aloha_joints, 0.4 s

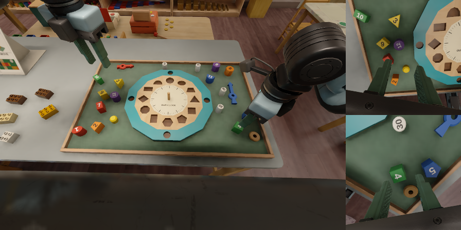R joints 108 52 -69 130 88 -102 25, 407 -215 80, 1 0 -100, 77 -64 1, 40. L joints 143 43 -95 101 105 -95 40, 517 212 185, 0 0 -100, -31 -95 0, 38. Torso joints 298. Base. Head 1 60. Camera 214 2 421, 50 1 -87, 2 -100 0
[2.501, 0.749, -1.659, 1.764, 1.841, -1.665, 0.698, 0.35, 1.890, 0.916, -1.202, 2.271, 1.529, -1.785, 0.442, 0.36, 0.298, 0.000, 0.000, 0.000, 0.024, 1.047]

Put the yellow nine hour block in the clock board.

[2.361, 0.868, -1.699, 1.805, 1.701, -1.564, 0.084, 0.35, 1.869, 0.902, -1.218, 2.298, 1.503, -1.773, 0.361, 0.37, 0.298, 0.000, 0.000, 0.000, 0.024, 1.047]
